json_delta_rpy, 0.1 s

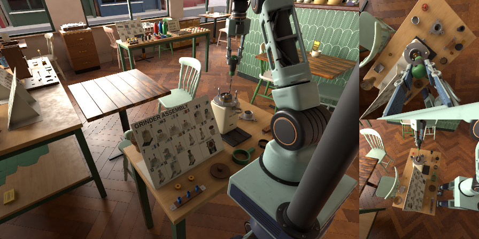R 512 -283 412, -1 0 -100, -56 -83 0, 32. Base. Camera -136 486 734, 68 -46 -57, -58 -82 -3

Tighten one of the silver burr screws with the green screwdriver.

{"arm": {"position": {"x": 0.5, "y": -0.7, "z": -0.2}, "rotation": {"roll": 0.0, "pitch": 0.0, "yaw": 11.3}, "grip": 0.00}}
